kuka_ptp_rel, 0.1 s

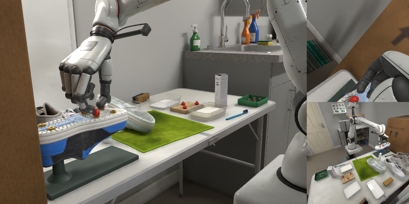R joints -22 16 90 14 89 -125, 501 328 865, 1 3 -100, -32 95 3, 9, tips 24 45 154, 25 88 157, 9 62 105, -14 57 94, -30 56 84. Torso joints 282. Base. Camera -112 767 1072, 66 -71 -24, -74 -67 -3

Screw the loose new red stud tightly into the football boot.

PTP_REL {A1 -0.75, A2 3.44, A3 -4.64, A4 -5.21, A5 7.83, A6 -9.22}
GRIP(8.8)
